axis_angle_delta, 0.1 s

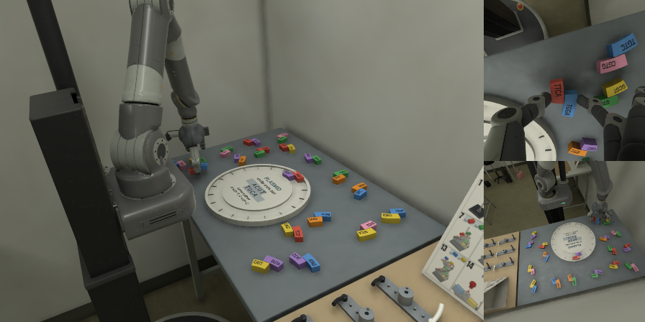R 309 347 51, 1 3 -100, 33 94 3, 45, tips 0 -35 176, 30 124 158, 0 33 178, -30 124 158. Base. Camera -64 -889 720, 37 80 -47, 88 -46 -9

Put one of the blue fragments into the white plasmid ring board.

position: 1.6 -1.8 2.1; rotation: 0.00 0.04 -1.00 5.3; gripper: 2.9; thumb: 0.0 0.9 -0.2; index: 0.0 -0.9 0.7; middle: 0.0 -1.5 -0.4; ring: 0.0 -0.9 0.7
